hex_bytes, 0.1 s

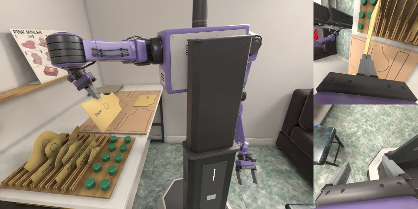R 490 820 622, -2 75 -66, -96 -19 -19, 94. L -332 264 732, 47 88 -7, -87 47 12, 1. Base. Camera 1286, -3 41 91, 100 7 0

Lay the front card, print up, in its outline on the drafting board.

80080080080080080000072C78B8CE87580D7FDFF3800800800
